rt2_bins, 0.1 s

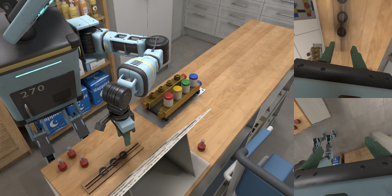R 307 -394 344, 0 0 -100, 0 -100 0, 110. L 486 145 102, -1 1 -100, -100 5 1, 43. Base. Camera 989 -93 763, -62 43 -65, 59 80 -3

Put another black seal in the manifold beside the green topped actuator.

0 128 128 128 128 128 128 0 129 124 120 128 128 128 155 128 128 128
